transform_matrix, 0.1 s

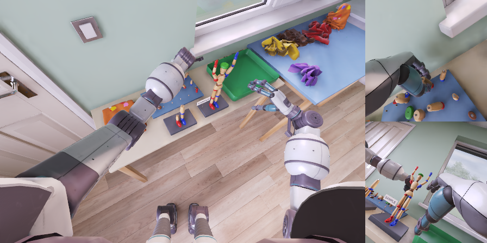R 592 -353 899, 56 66 -50, 33 38 87, 119, tips 21 -14 152, 30 130 154, 6 130 154. L 851 32 784, 0 0 -100, -88 -48 0, 11, tips 22 -42 153, 34 -73 155, 8 -73 154. Base. Camera 123 0 1506, 47 0 -88, 1 -100 0
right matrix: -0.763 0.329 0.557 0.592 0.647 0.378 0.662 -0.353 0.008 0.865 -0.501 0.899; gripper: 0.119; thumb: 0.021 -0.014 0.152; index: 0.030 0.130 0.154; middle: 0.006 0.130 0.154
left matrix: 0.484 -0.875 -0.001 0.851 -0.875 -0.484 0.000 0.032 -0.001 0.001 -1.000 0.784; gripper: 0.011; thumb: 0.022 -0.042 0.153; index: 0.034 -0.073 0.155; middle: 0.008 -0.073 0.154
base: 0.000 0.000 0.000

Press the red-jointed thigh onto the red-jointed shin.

right middle: 0.006 0.130 0.155
left matrix: 0.484 -0.875 -0.002 0.851 -0.875 -0.484 0.000 0.031 -0.001 0.002 -1.000 0.785; gripper: 0.000; thumb: 0.023 -0.053 0.149; index: 0.032 -0.066 0.153; middle: 0.008 -0.066 0.151
